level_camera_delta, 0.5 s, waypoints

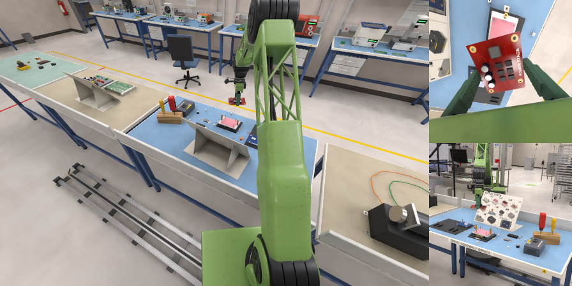R 155 618 966, 0 100 0, 0 0 100, 87. Base. Camera 852, 0 74 68, 100 0 0

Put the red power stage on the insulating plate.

R465542510500552500491 B500500500
